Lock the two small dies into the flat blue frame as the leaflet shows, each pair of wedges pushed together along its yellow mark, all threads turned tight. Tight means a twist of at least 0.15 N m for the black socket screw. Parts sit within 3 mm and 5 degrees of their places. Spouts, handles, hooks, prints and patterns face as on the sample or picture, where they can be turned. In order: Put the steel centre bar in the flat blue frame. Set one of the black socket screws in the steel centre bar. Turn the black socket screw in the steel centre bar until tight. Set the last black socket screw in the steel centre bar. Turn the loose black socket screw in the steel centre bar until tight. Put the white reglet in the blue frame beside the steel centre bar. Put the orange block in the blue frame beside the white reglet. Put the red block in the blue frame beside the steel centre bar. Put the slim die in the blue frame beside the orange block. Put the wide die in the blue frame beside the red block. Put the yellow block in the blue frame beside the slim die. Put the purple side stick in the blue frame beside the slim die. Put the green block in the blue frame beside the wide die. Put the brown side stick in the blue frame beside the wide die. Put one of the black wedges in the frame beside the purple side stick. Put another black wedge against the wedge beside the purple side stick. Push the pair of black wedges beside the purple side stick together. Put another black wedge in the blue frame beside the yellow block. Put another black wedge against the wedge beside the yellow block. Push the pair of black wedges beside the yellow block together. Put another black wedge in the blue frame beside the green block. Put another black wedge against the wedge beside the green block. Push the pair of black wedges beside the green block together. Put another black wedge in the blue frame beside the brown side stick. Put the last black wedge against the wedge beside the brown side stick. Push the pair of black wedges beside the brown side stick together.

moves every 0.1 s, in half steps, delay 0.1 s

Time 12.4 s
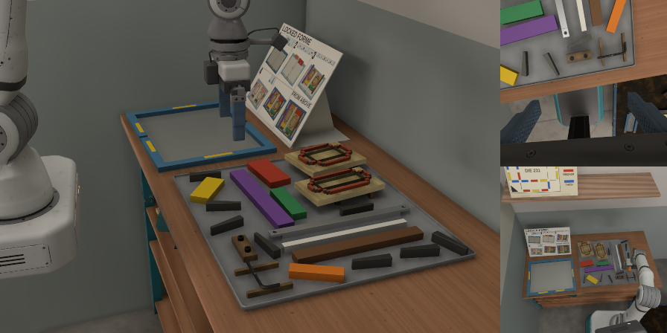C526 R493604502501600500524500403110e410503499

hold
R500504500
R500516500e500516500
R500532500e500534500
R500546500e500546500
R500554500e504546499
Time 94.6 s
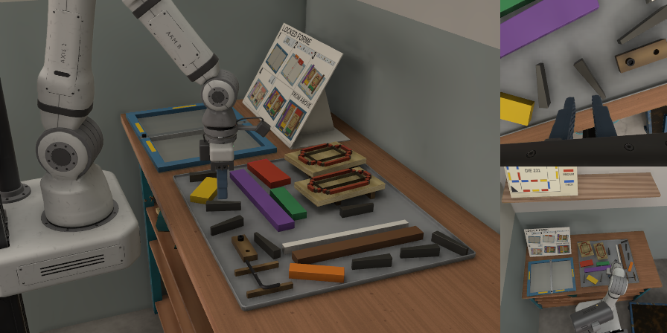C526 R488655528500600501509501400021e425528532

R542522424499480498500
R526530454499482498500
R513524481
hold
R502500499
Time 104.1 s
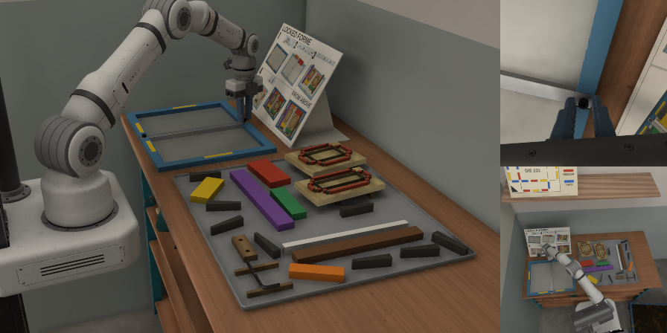C526 R496669681500600500566500575019e452576607

R499500498500400500500
R500500500501400502500
R500500500501400502500
R502498499500400500500
R500498500502400499500
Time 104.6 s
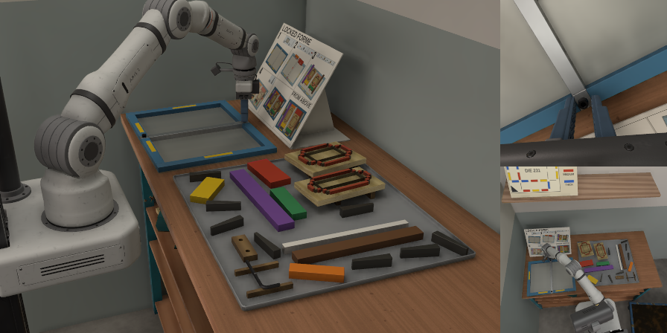C526 R496669681500600500486500599019e452576607

R500498500501400502500
R500500500501402502500
R500500500500428500500
R500500500500466500500
R500498500500492500500
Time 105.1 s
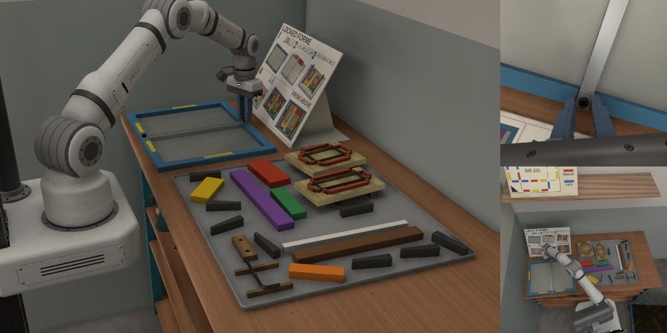C526 R496669681500600500427500569019e452576607

hold
hold
R500500500500500500488
R500500500
hold
hold
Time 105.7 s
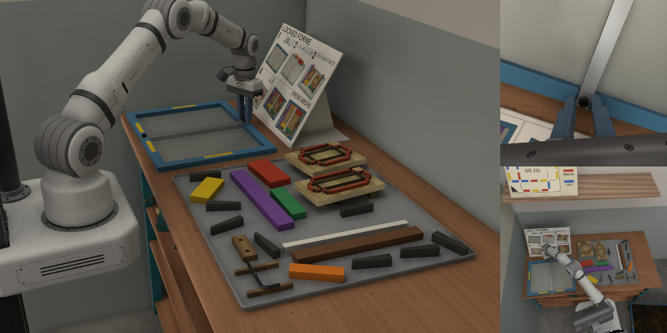C526 R496669681500600500427500568013e452576607

hold
hold
R499500498500514500500
R499500498500552500500
R499500498499590498500
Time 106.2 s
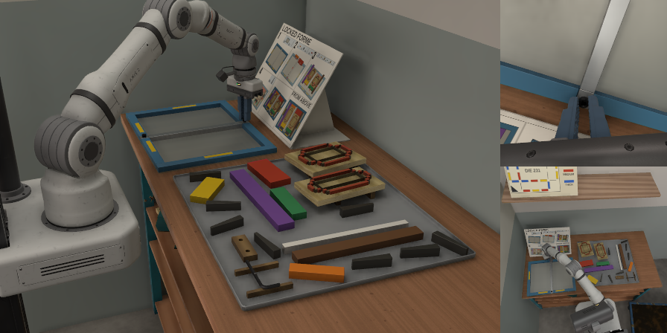C526 R496669681500600500432500573012e452576607

R499500498499610498500
R499500498500612500500
R500500500500612500500
R498500501500612500500
R498500501499614498500
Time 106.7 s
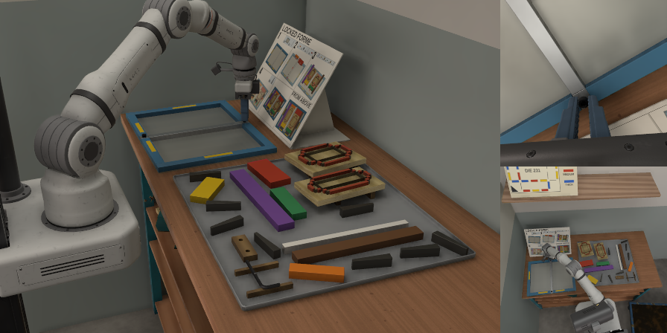C526 R496669681500600501528499596012e452575607

R498500501500614500500
R498500501500612500500
R498500501500612500500
R498500501500612500500
R498500501500614500500
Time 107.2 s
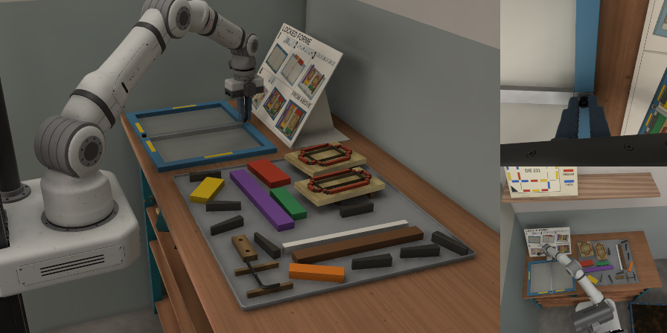C526 R496669681501600500595499531012e452575607

R501500502500614500500
R501500502500612500500
R501500502500612500500
R501500502500614500500
R501500502502614499500
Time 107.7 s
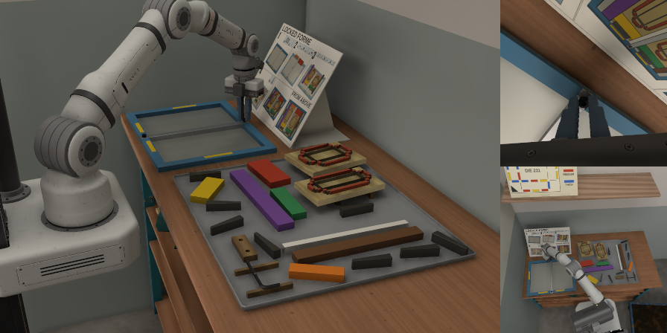C526 R496669681500600500579500438012e452576607

R501500502500612497500
R501500502499612498500
R501500502500612500500
R501500502500614500500
R503500500499614498500
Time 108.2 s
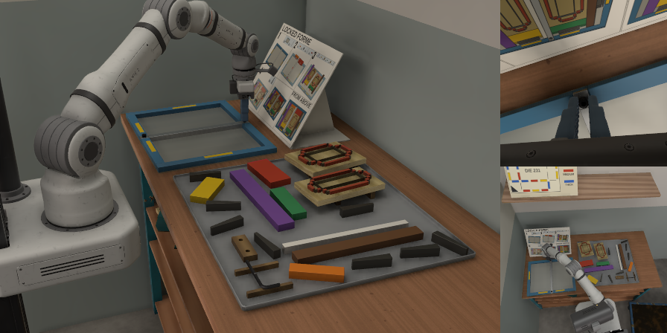C526 R496669681500600500493500400012e452576607

R502500499499614498500
R502500499499612498500
R502500499499612498500
R502500499499612498500
R502500499499614498500
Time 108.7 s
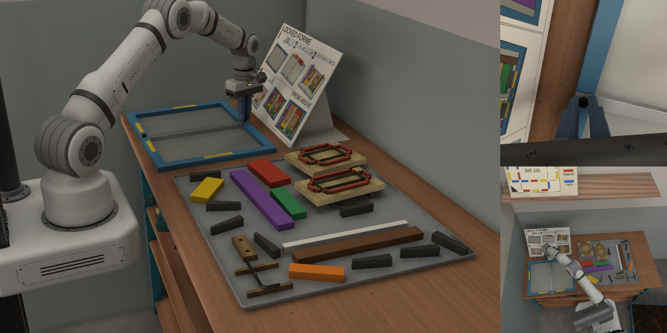C526 R496669681500600500419500442012e452576607

R502500499500614500500
R502500499500614500500
R502500499499600498500
R500500500499560498500
R500500500499522498492
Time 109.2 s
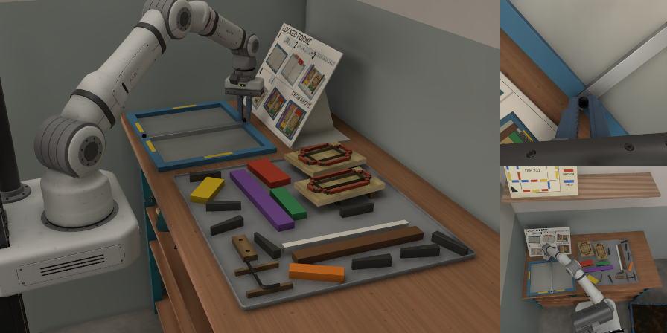C526 R496669681500600500405500531012e452576607

hold
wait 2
R499500498500500500504
hold
hold
R499500498500500500510
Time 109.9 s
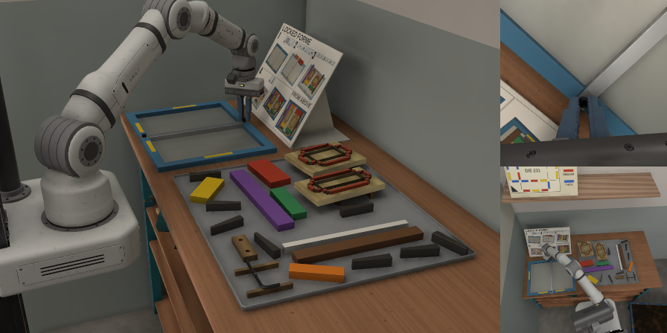C526 R496669681500600500406500533011e452576607

R499500498500500500509
hold
hold
R500498500500488500500
R500498500500448500500
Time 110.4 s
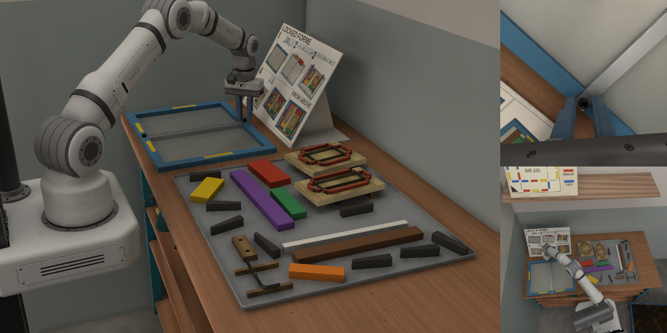C526 R496669681500600500405500532020e452576607

R500500500501410502500
R500500500501390502500
R500500500500388500500
R500498500500386500500
R500500500500386500500
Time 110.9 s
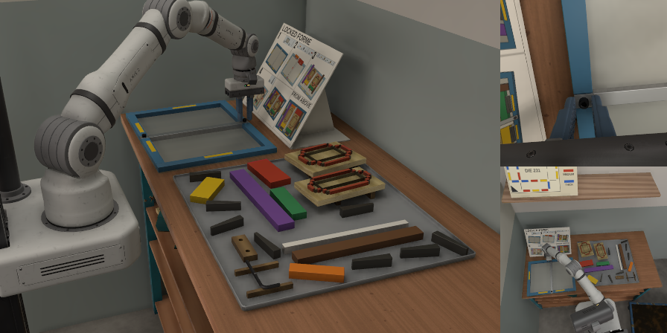C526 R496669681500600500416500446020e452576607

R500500500501388502500
R500500500501388502500
R500498500500388500500
R500498500500386500500
R500500500500386500500
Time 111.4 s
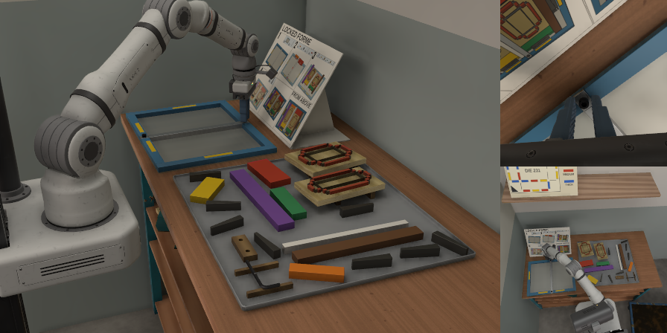C526 R496669681500600500487500401020e452576607

R500500500501386502500
R500500500500388500500
R499500498500388500500
R499500498500388500500
R500500500498386501500
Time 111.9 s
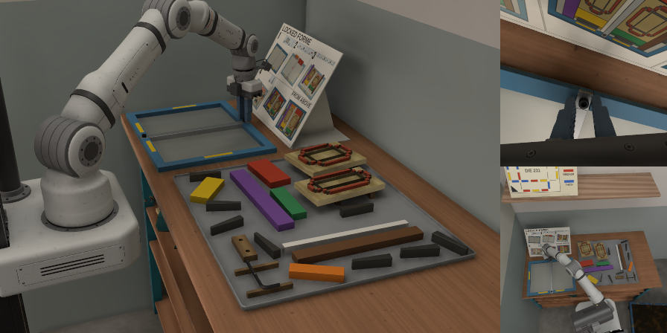C526 R496669681500600500581500442020e452575607

R500498500500386500500
R498500501500386500500
R500498500501388502500
R500500500500388500500
R500500500500388500500
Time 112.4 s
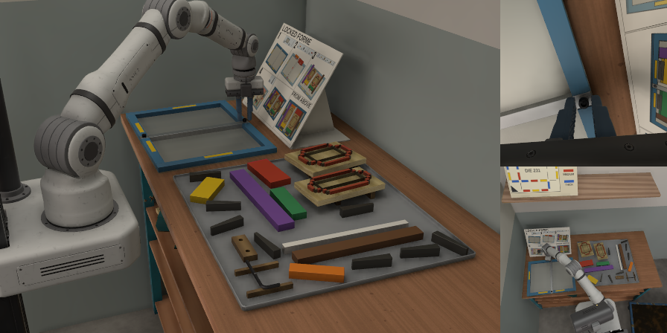C526 R496669681500600500594500535020e452576607

R499498498500386500500
R500498500500386500500
R500500500500386500500
R500500500501388502500
R500500500501388502500
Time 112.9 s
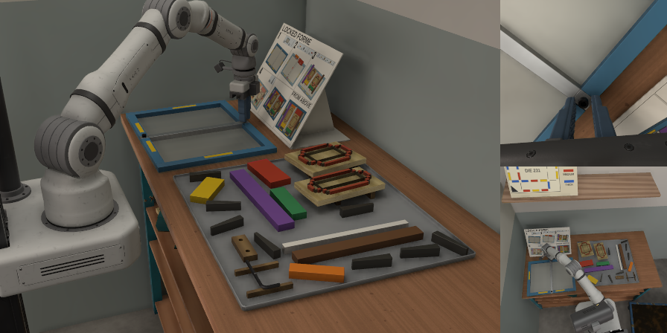C526 R496669681500600500523500597020e452576607

R502500499500388500500
R500500500500386500500
R498498501500386500500
R500498500500400500500
R500498500500440500500
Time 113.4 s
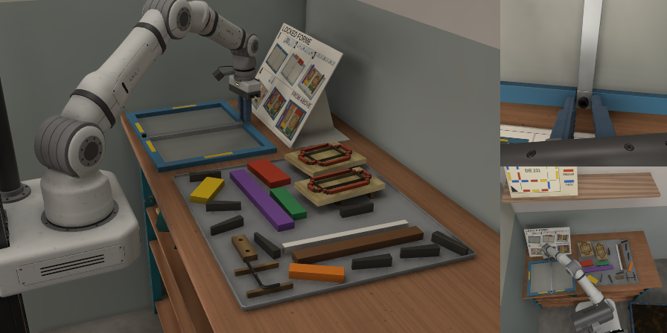C526 R496669681500600500434500575020e452576607

hold
R500500500500496500500
hold
hold
R500500500500502500488
hold
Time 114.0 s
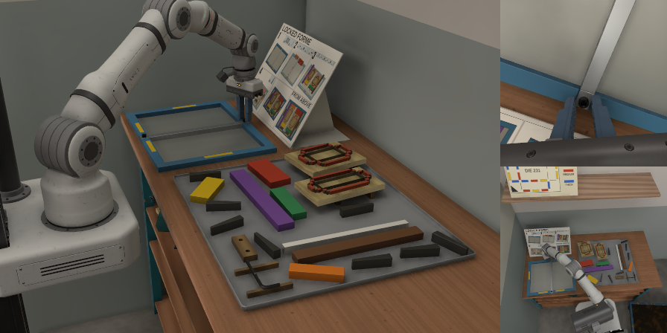C526 R496669681500600500426500568020e452576607

hold
hold
hold
hold
hold
R499500498500530500500
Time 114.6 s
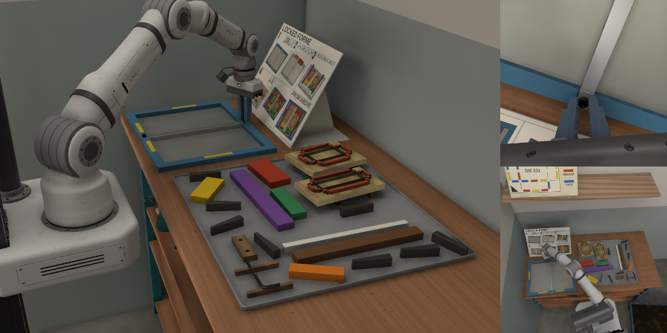C526 R496669681500600500427500568012e452576607

R499500498500572500500
R499500498500604500500
R499500498500612500500
R499500498500612500500
R500500500500612500500
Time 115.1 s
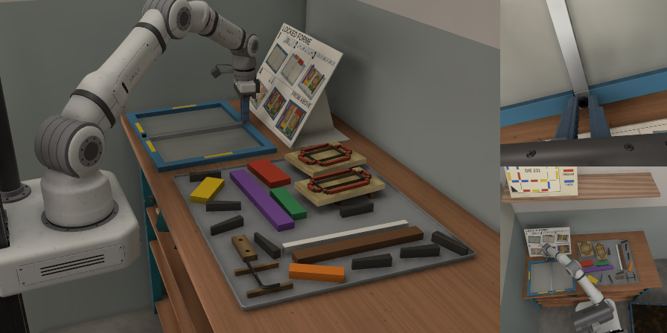C526 R496669681500600500498500600012e452576607

R498500501500614500500
R498500501499614498500
R498500501499614498500
R498500501500612500500
R498500501500612500500
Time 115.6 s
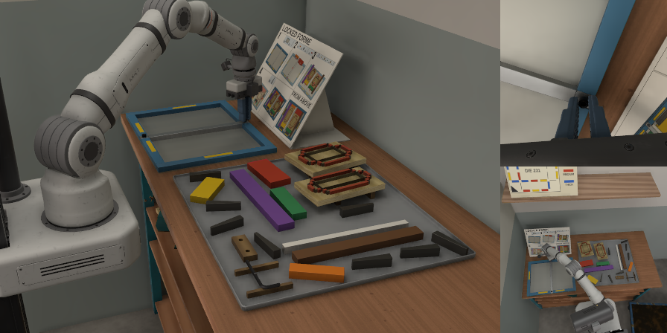C526 R496669681500600500582500557012e452576607

R498500501500612500500
R498500501500614500500
R501500502500614500500
R501500502499614498500
R501500502500612497500
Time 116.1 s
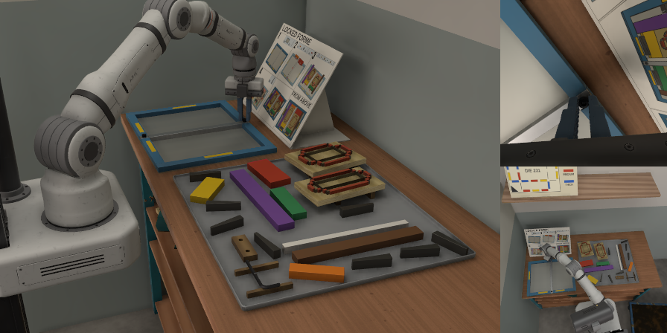C526 R496670681500600500593500464012e452576607

R501500502500612497500
R501500502502612499500
R501500502500614500500
R501500502500614500500
R501500502499614498500
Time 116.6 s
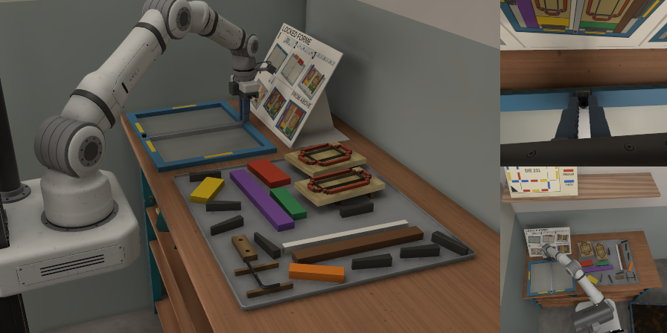C526 R496670681500600500522500402012e452576607

R503500500499612498500
R502500499499612498500
R502500499502612499500
R502500499500614497500
R502500499499614498500
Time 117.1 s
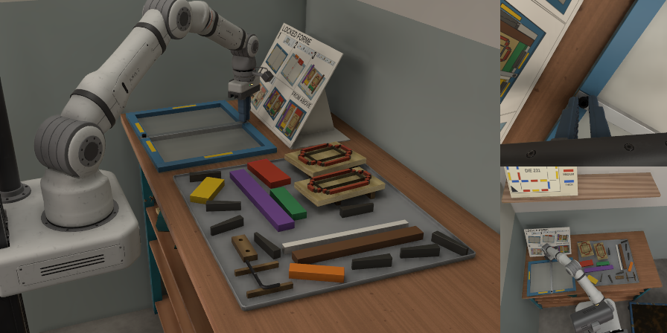C526 R496670681500600500432500427012e452576607

R502500499499614498500
R502500499500612500500
R502500499500612500500
R502500499499612498500
R502500499499582498500
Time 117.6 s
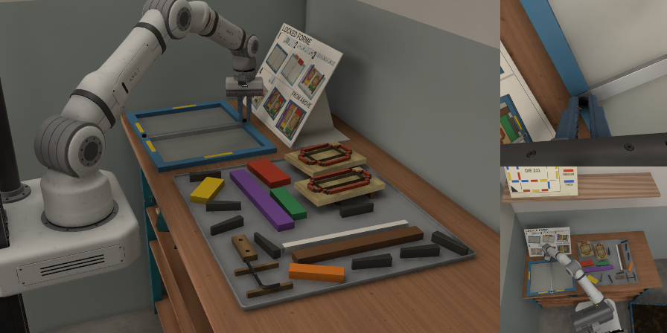C526 R496670681500600500400500506012e452576607

R499500498499540498500
hold
hold
R499500498500500500510
R499500498500500500507
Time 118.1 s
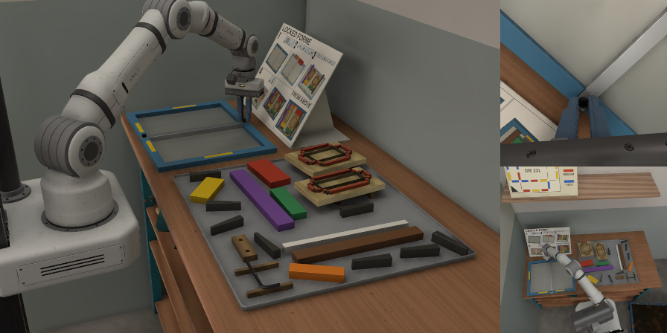C526 R496670681500600500406500533013e452576607

hold
hold
R500498500500498500500
R500498500500468500500
R500500500500426500500
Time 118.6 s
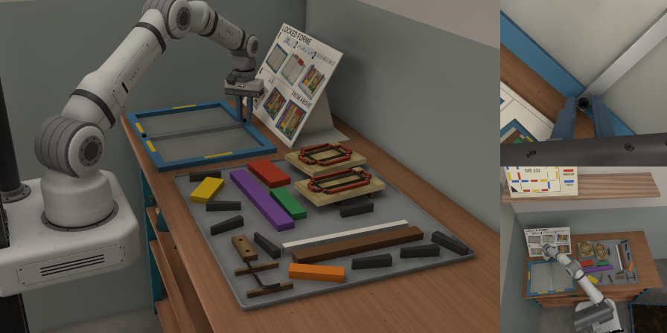C526 R496670681500600500404500527019e452576607

R500500500500396500500
R500500500500388500500
R500498500501388502500
R500500500500388503500
R500500500500386500500
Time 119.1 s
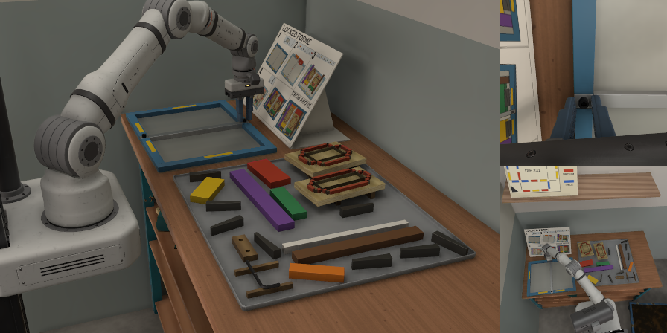C526 R496670681500600500421500438019e452576607

R500500500500386500500
R500498500500386500500
R500500500500388500500
R500500500501388502500
R499498498501388502500
